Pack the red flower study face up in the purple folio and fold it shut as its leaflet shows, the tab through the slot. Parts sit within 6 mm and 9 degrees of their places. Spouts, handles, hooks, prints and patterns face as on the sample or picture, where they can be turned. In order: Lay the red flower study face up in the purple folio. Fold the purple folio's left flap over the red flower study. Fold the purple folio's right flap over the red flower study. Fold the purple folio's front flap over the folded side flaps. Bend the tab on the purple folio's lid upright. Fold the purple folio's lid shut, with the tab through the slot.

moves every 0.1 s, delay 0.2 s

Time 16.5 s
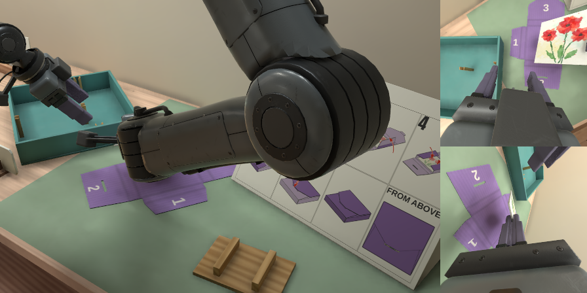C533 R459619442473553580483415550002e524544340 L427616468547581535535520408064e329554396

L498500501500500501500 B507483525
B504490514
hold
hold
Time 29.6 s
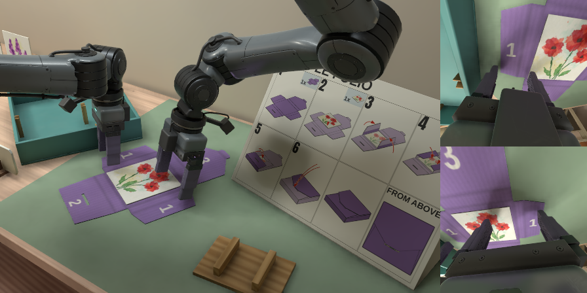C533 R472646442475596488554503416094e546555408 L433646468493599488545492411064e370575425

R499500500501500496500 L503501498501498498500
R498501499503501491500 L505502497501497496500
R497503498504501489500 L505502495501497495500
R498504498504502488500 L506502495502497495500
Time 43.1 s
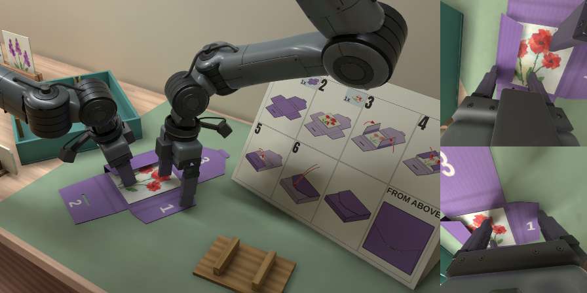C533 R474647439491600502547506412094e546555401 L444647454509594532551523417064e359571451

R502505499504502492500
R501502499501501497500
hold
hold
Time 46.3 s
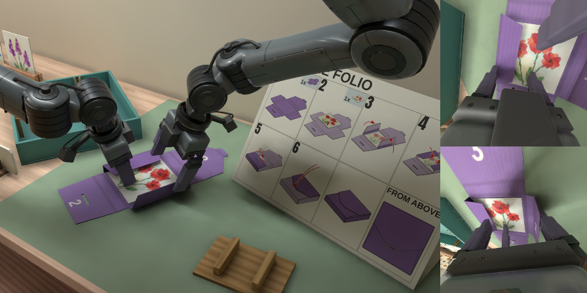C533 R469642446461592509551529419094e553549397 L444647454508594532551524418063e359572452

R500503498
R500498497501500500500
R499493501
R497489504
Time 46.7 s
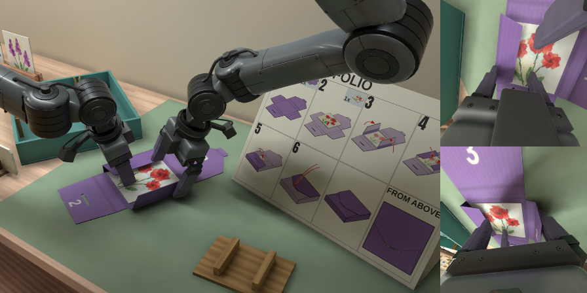C533 R469644447461591510551531420094e552550397 L444647454508594532551524418063e359572452

R496489508498500499500
R493491510496500497500
R492497513495500497500
R492504512494500497500
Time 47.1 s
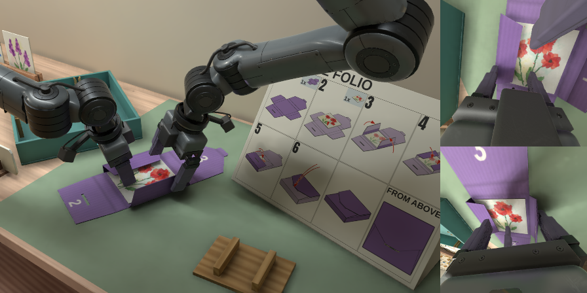C533 R467640449462592508551528419094e551551401 L444647454508594532551524418063e359572452

R494508510494500496500
R496509506494500496500
R499507500494500496500
R502504496494499496500
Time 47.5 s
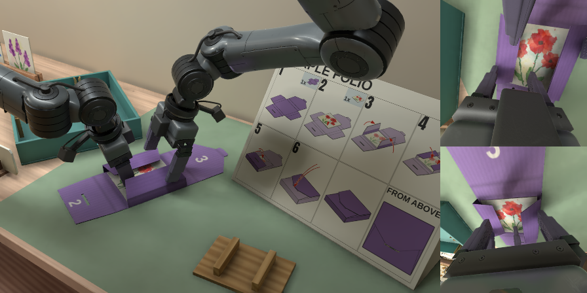C533 R464642454467594500552519417094e544555411 L444647454508594532551524418063e359572451

hold
R502502497499500499500
hold
hold
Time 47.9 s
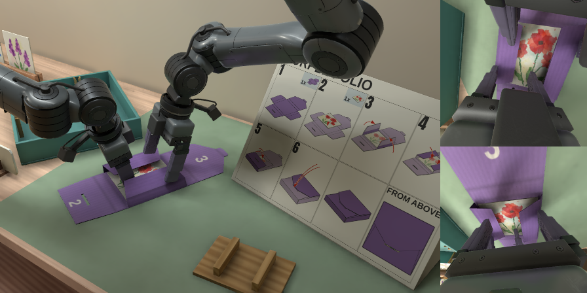C533 R464643454471595494553511416094e542556414 L444647454508594532551524418063e359572451

hold
hold
R500499500
R499496501
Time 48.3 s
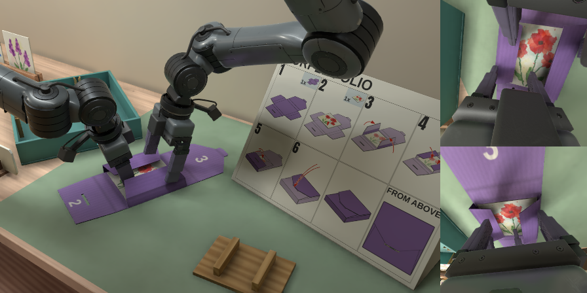C533 R464643454471596494553510416094e542556414 L444647454508594532551524418063e359572452

R498496502
R499499502
R500502500
R500504499
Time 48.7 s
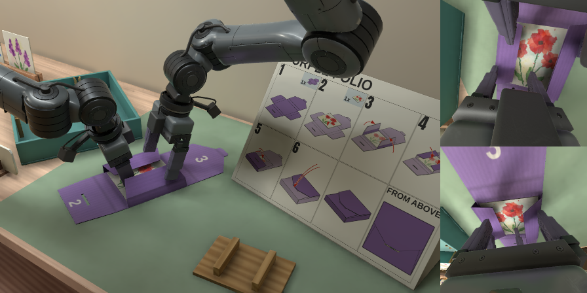C533 R464642455471596494553510416094e541556415 L444647454508594532551524418063e359572452

R501504496
R502504495
R502503495
hold
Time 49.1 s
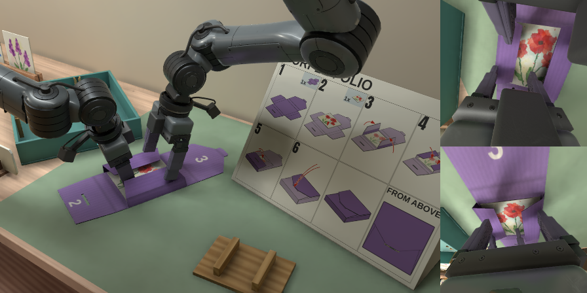C533 R464643455471596494553511416094e541556415 L444647454508594532551524418063e359572451

hold
hold
hold
R500503499
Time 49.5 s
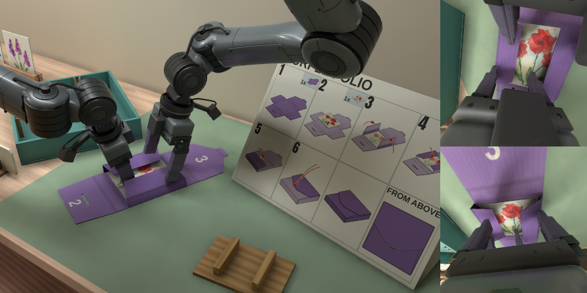C533 R464643454471596494553510416094e541556415 L444647454508594532551524418063e359572452

R499505500
R500505499499500500500
R501504497498500499500
R503504494496500497500
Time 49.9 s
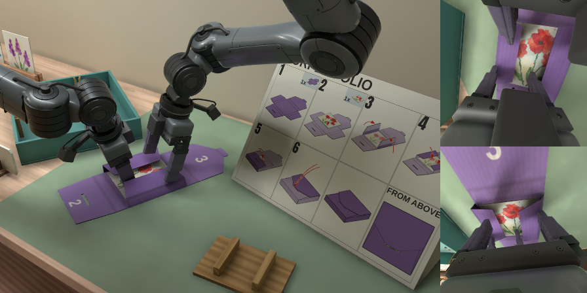C533 R464643455471596494553511416094e541557415 L444647454508594532551524418063e359572451

R504505492493500495500
R503506493491500494500
R502507495490500494500e485500524
R501507497491500495500e486498526
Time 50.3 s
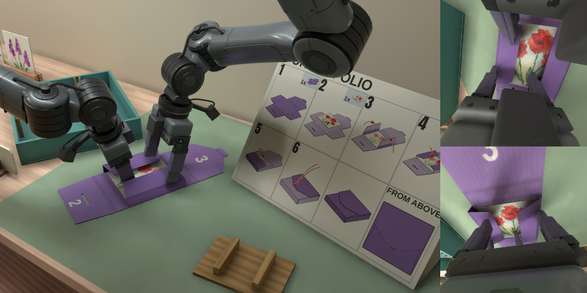C533 R465645454477596486554500416094e536558421 L444647454508594532551524417063e359572452

R501507497493499496500e487498521
R501506497495499497500
hold
hold
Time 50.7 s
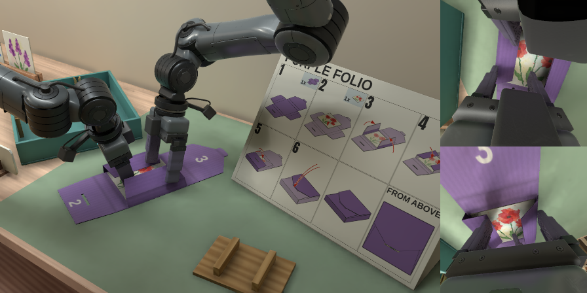C533 R465646454483595475554488416094e531557429 L444647454508594532551523417063e359571451

hold
R500496498503500502500e510495499
R498488500506500504500e519490497
R497486503505500503500e513491499
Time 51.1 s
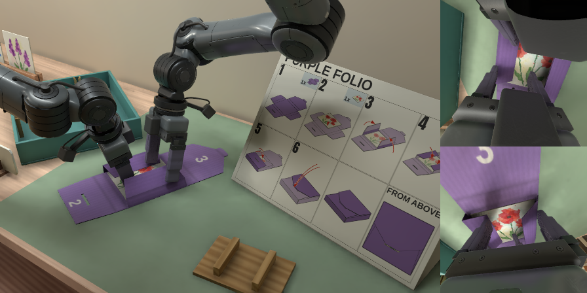C533 R465646454483595476554488416094e534556429 L444647454509595532551523417063e359572451

R497490504503500502500e506495501
R497500502
R498508502
R498510501
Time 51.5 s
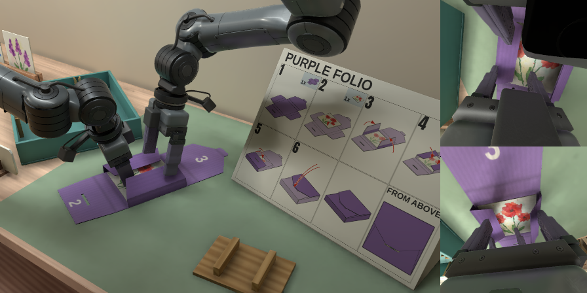C533 R463641455479596483554497416094e537554429 L444647454508594532551523417063e359572451

R500510499
R501508496
R502505495
hold
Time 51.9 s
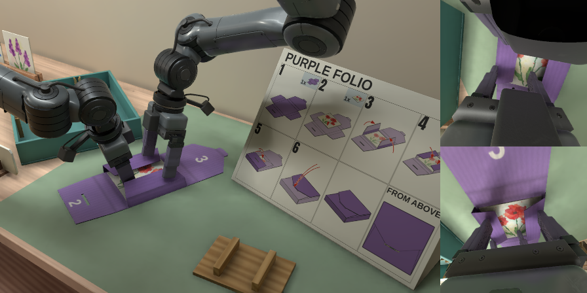C533 R463645456479596482554496416094e535555429 L444647454508594532551523417063e359572451

hold
R502503496
hold
hold
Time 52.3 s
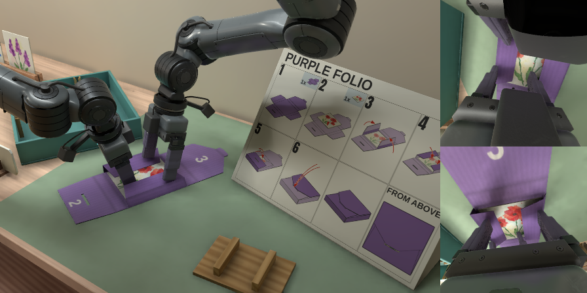C533 R463645456479596483554497416094e536555429 L444647454509594532551523417063e359572451

R503503495498500499500
R503503494497500498500
R503504494497500498500
R504504493
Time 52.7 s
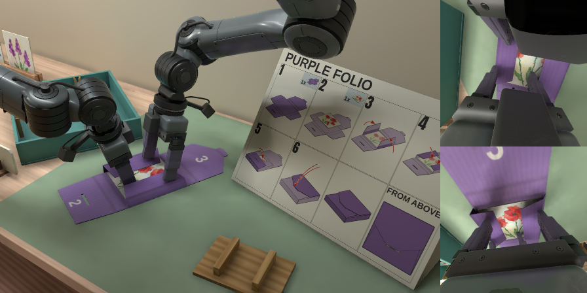C533 R463645456479596482554496416094e535555429 L444647454509594532551523417063e359572451

R504504493498500499500
hold
hold
R502501495500500500460
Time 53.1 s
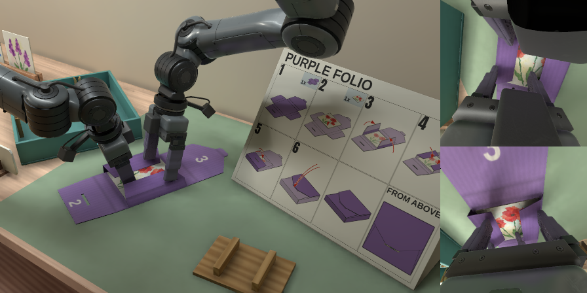C533 R463645455480596480554494416094e535555429 L444647454509594532551523417063e359572451

R502500496501500501460
R501500497501500501460
R500500498500500500460
R500500499500500500460
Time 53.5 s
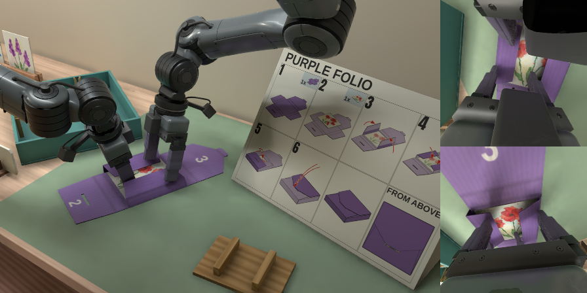C533 R464645454479596481554495416084e536555428 L444647454508594532551523417063e359572451

R500500500500500500465
hold
hold
hold
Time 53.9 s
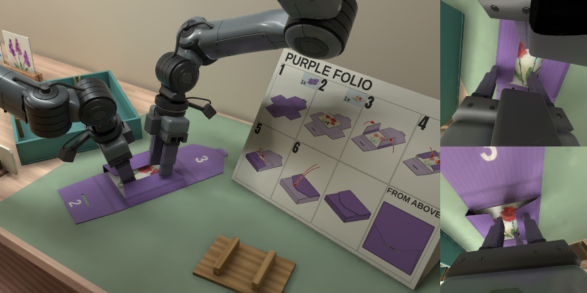C533 R464645454480596481554495416028e536555429 L444647454508594532551523417063e359572451

hold
hold
R501501498
R501501497
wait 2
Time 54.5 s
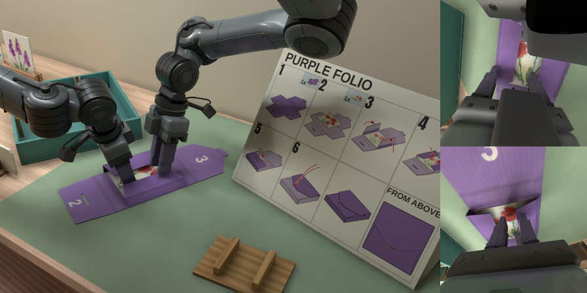C533 R464645454479596481554495416027e536555429 L444647454508594532551523417063e359572451

R500501498
hold
R501501497498500499500
R503500495494500496500
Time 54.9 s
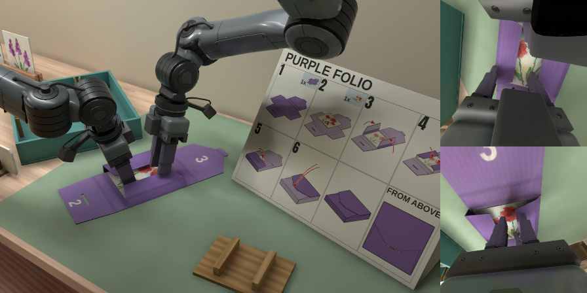C533 R464645454480596481554495416027e536555428 L444647454508594532551523417063e359572451

R504500493491500494500e487496522
R505502490489500493500e486493527
R507503489489500493500e487494523
R507502488491500494500e489496516
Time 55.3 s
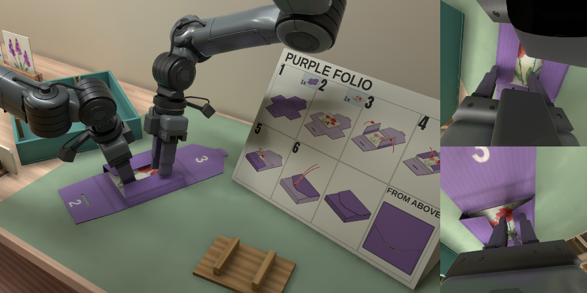C533 R465646452487594469553480418027e531553436 L444647454508594532551523417063e359572451

R506501489494500496500e494496510
R506500490497500498500e501496504
R506500490e505496501
R506501490e507496500
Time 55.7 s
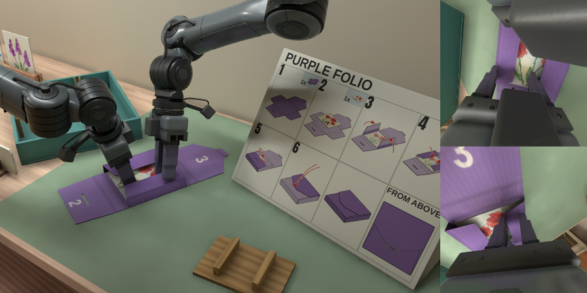C533 R468645448493592461551470420028e529551441 L444647454509594532551523417064e359572451

R505502491e506496500
R505503492e505497501
R503503494e504497501
R502502496
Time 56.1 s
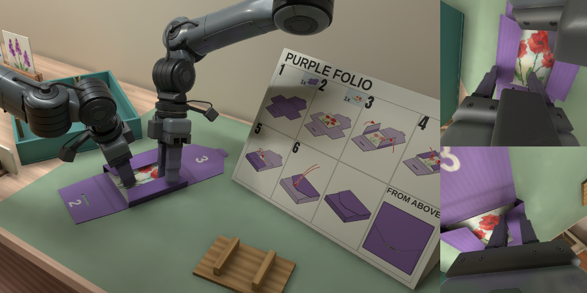C533 R469646445493592460551469420028e531550441 L444647454508594532551523417063e359571451

hold
hold
hold
R499499500504500503500e510495497
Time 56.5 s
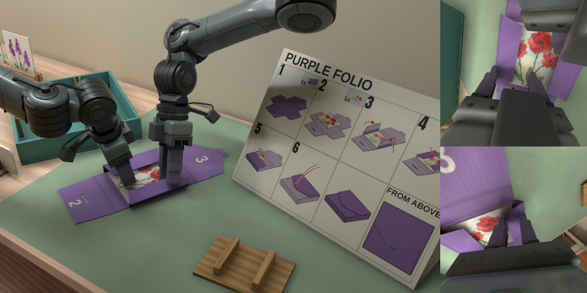C533 R470646445493592460551469420028e532549442 L444647454508594532551523417063e359572451

R498497503509500506512e520489494
R497497504512500508500
R497498504513500508521
R497499504510500506500
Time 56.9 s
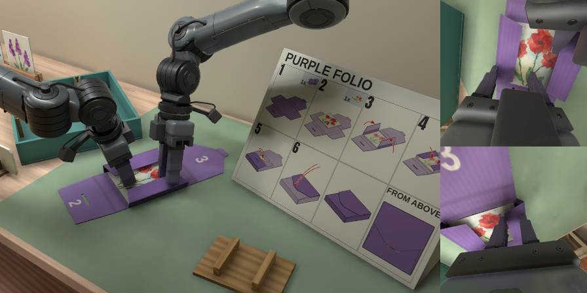C533 R469645446485595471553483417028e539546439 L444647454508594532551523417063e359571451

R497500504506500504531
R497500504503500502500
R498500503502500502519
R497500504502500502500
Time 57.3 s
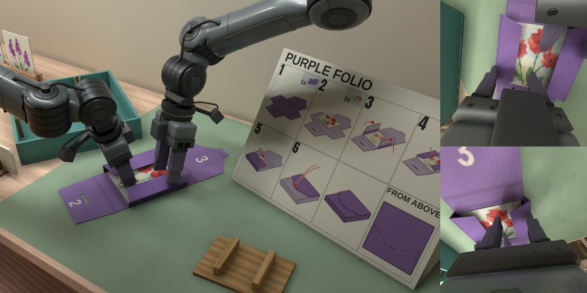C533 R468644448480596481554495416056e543545435 L444647454508594532551523417063e359571451

R498501503502500501509
R497501503
R497501503501500500510
R497501504
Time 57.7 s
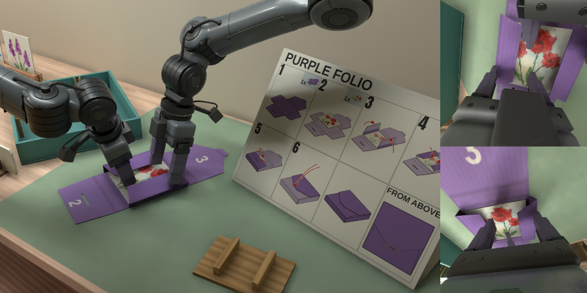C533 R467644450478596483554498416077e543545434 L444647454508594532551523417063e359571451

R497501503500500501507
R497501504
R497501504
R497501503
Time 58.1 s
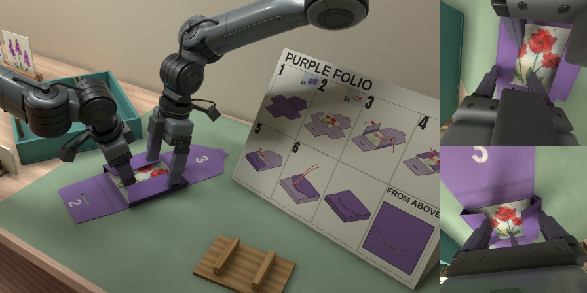C533 R465644452477596483554498416094e542545436 L444647454508594532551523417063e359571451

R498501503
hold
hold
hold
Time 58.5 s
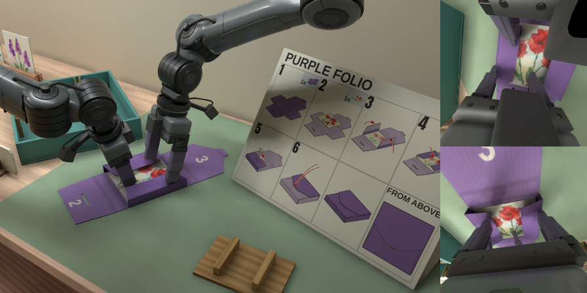C533 R464644454477596483554498416094e541546437 L444647454508594532551523417063e359571451

R501500498503500501500 L499508500
R501499497505500502500 L499508501
R502502497499500499500
R500506498492500495500 L499507501
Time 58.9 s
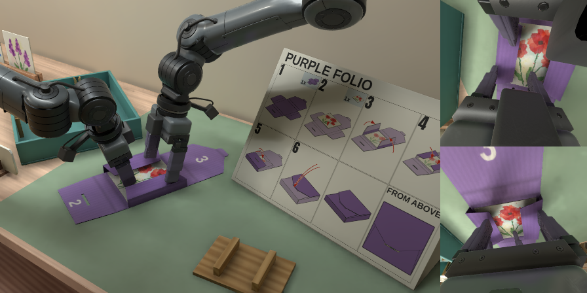C533 R464644454476596486554501416094e542545436 L444647454508594532551523417064e359571451

R499508501490500494500 L499502501
R499509500492500495500 L499495501
R500507499496500497500 L496490498500500500500
L492488493498499500500
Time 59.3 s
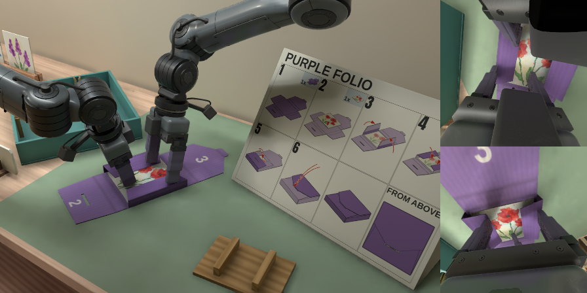C533 R465646453483595476553488416094e537547440 L444646454508594532551523417064e359571451

L483490482494498502500
L475492475491498503500
L468496470489497503500
L466500467489496503500
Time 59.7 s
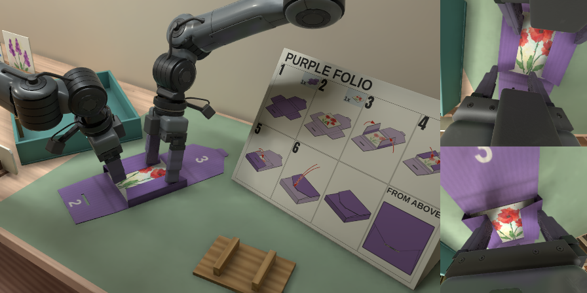C533 R465646453484595475553487416094e535547441 L437641448505597524552518417064e354570453

L467504467489497503500
L469507470489497503500
L473511473491497503500
L479513479493498502500
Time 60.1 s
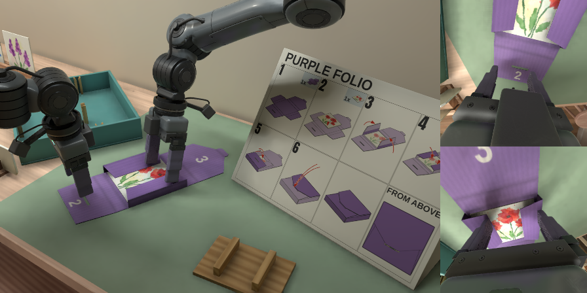C533 R465646453484595475553487416094e535547441 L422642434500600507556506417064e339567436

L486514487495498501500
L491514492496499501500
L497512497
L499510499
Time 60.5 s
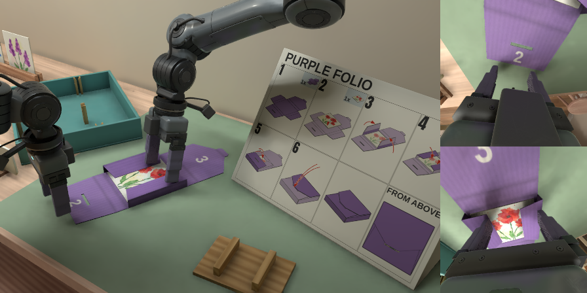C533 R465646453484595475553487416094e535547441 L415648427497600498558500419064e335564418

hold
hold
L505501502
L509500505
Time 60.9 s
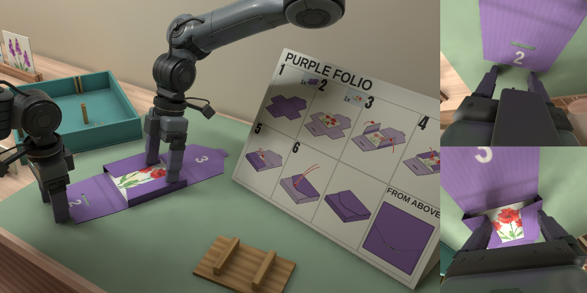C533 R465646453484595475553487416094e535547441 L415650427497600498558500419064e335564416

L509499504498500498500
R500506498 L506497503496500496500
L506497503496500494500
L505497503497501493500
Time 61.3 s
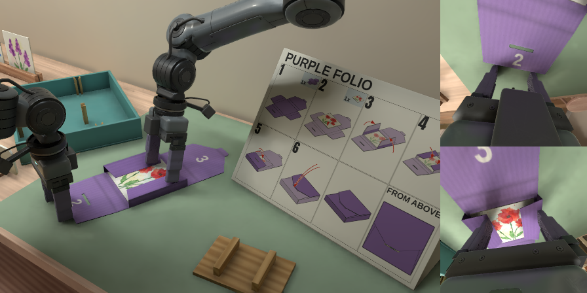C533 R465646454484596475553487416094e535547442 L416650427498600495558497418064e337564415

L503498504499506493500
L503498504503509493500
L504499503510506494500e485499515
R499506497498500500500 L504498503515502494500e483503531
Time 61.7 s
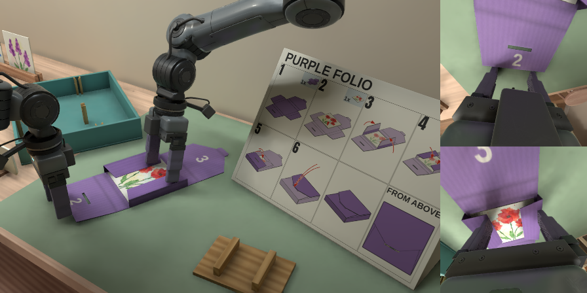C533 R465646454484596475553487416094e535547442 L416649428506599492550490414064e336559402

L505495503514498491500e483498521
L506493503510495488500
L505494502505496492500
L504497501502499497500
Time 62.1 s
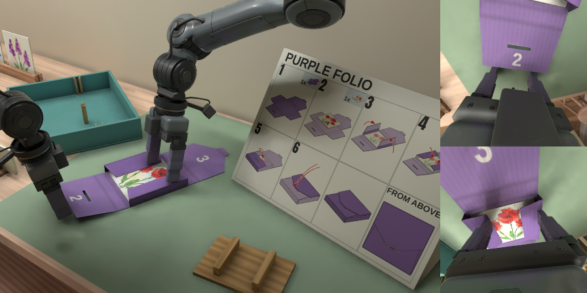C533 R465646454484596475553487416093e535547442 L417648428518598511552500415064e329558409

L503499501
hold
L503498501501500498500
L505493503504500493500
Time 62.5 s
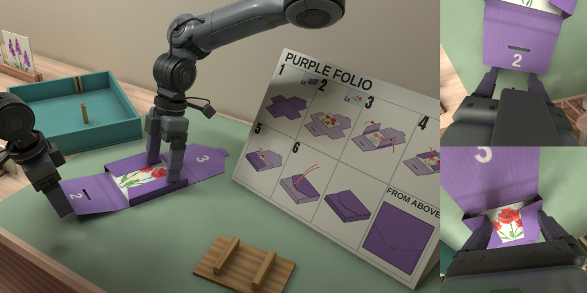C533 R465646454484596475553487416093e535547442 L417648429519597512553500415064e328557408

L508487505507500489500
L512484507506499491500
L514485509503500495500
L515489509
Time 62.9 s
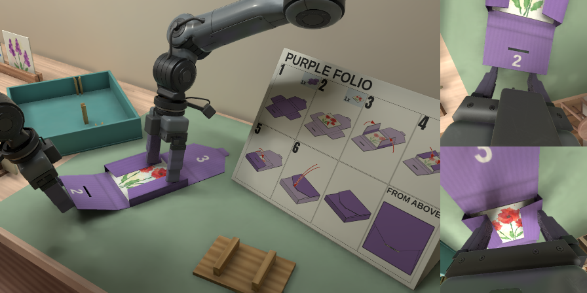C533 R465646454484596475553487416093e535547442 L420643430529594519554500416064e325555408

L515493510
L517499510
L516505510
L514509509
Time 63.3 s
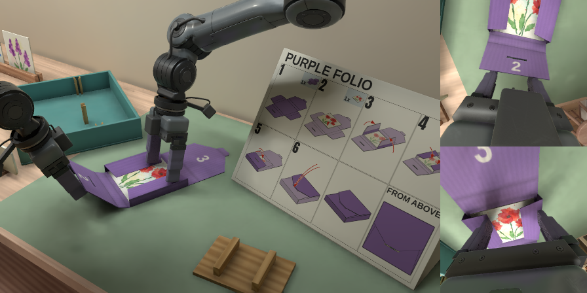C533 R465646454484596475553487416094e535547442 L426640434531593520554500416064e328558409

L513511508
L510514506
L510511506
L507498504
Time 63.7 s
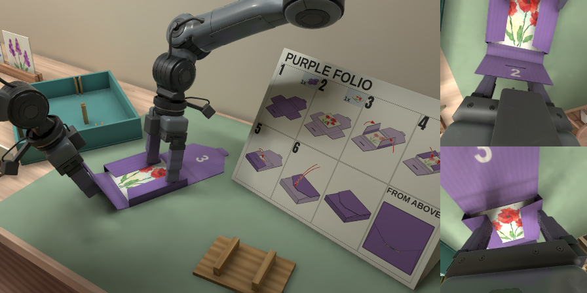C533 R464646454484596475553487416094e535547442 L432644438531593520554500416064e334561410

L508492506
L512491507499501500500
L514493508499500502500
L514496509498500504500
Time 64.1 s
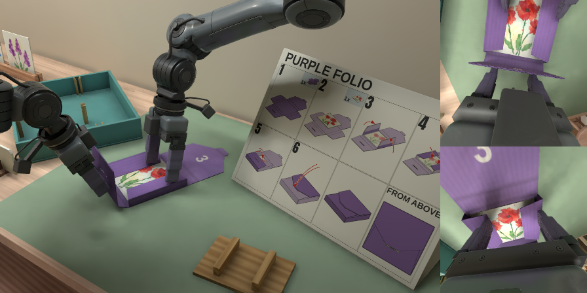C533 R464646454484595475553487416094e535547442 L436642440531593519553500415064e337563410

L515499509496500506500
L513502508494500509500
L511505506493500511500
L507506504493500512500
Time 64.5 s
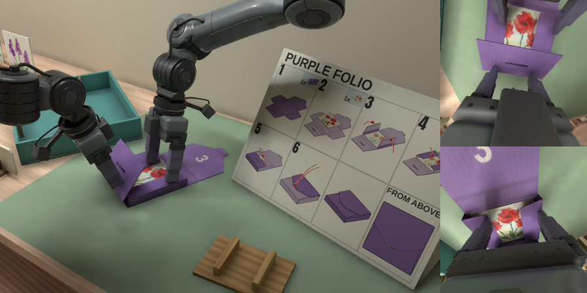C533 R464646454484595475553487416094e535547442 L442641444522597514554500416064e348569414

L503506502492500512500
L501506500493500511500
L500506500494500509500
L499507499496500505500
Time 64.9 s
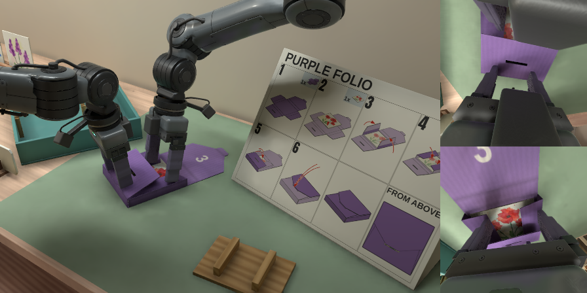C533 R464646454483595475553487416094e535547442 L444644445507600504554500416064e357573421

L498508498499500502500
L498508498
hold
hold
